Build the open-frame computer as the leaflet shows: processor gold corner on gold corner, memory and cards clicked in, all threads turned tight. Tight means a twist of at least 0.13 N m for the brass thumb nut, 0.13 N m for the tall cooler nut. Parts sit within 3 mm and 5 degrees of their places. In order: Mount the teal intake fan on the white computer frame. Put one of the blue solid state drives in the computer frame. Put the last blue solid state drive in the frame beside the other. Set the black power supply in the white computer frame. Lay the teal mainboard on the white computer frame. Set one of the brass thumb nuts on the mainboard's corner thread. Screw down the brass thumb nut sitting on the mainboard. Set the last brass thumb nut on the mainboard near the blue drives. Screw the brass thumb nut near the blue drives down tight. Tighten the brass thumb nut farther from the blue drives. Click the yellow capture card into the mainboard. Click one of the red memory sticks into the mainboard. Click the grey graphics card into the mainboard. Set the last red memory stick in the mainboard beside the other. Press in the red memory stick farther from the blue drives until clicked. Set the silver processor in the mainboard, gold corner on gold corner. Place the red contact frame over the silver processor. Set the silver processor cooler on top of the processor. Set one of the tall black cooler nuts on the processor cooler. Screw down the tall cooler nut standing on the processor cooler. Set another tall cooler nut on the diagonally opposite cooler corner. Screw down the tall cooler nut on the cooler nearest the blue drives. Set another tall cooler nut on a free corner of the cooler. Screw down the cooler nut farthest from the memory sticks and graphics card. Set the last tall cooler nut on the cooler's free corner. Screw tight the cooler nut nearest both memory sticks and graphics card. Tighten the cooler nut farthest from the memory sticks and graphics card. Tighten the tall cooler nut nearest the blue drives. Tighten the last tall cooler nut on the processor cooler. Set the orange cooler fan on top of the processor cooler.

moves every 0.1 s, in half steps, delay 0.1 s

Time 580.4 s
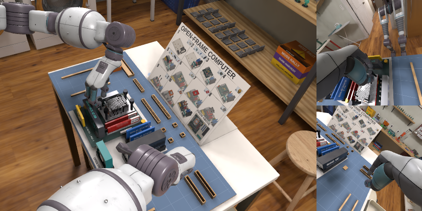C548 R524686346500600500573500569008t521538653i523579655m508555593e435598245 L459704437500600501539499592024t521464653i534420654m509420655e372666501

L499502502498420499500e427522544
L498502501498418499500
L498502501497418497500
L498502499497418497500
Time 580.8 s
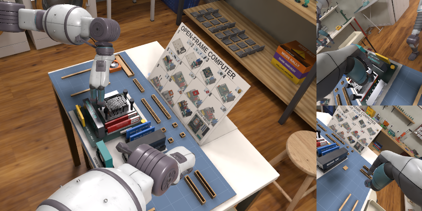C548 R524686346500600500573500569008t521538653i523579655m508555593e435598245 L458704438499600501481499598024t521464653i534420654m509420655e357670509

L498504501498420499500
L498502501498432499500
L498500499499452496500
L500500500499472496500
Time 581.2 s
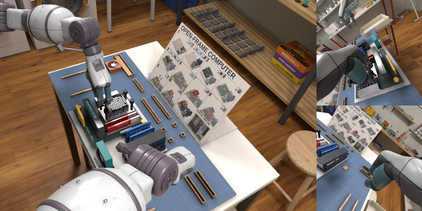C548 R524686346500600500573500569008t521538653i523579655m508555593e435598245 L458704437499600500434500575024t521464653i534420654m509420655e347673513

L500502500499488498500
hold
hold
hold
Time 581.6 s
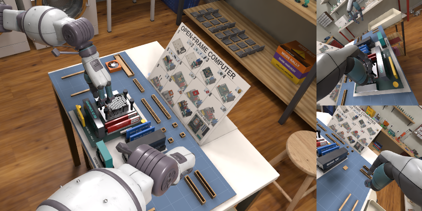C548 R524686346500600500573500569008t521538653i523579655m508555593e435598245 L458705437501600500428501570024t521464653i534420654m509420655e346674513

L499502498502500499500t500497500i500503500m500504500
L499506498t500495500i500504500m500505500
L499506498502502499500i500504500m500505500
Lt500495500i500504500m500505500
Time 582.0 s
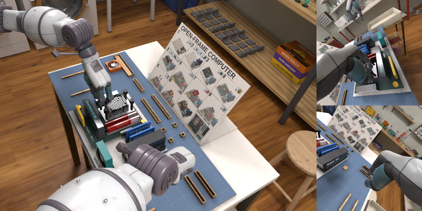C548 R524686346500600500573500569008t521538653i523579655m508555593e435598245 L458705437501600500428500570017t522461653i534423654m509424655e346674513

Lt500496500i500504500m500505500
Lt500496500i500504500m500506500
Lt500501500i500505500m500500499
Lt500499499i499500500m500502499
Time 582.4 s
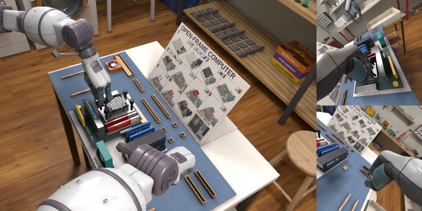C548 R524686346500600500573500569008t521538653i523579655m508555593e435598245 L458705437501600501429500570011t522458654i534428655m509427655e346674513

L498500501t501488496i499504498m499507497
Lt502479493i498507497m499511496
Lt502479493i498509497m499511495
L500498500500502500500
L500498500500516500500
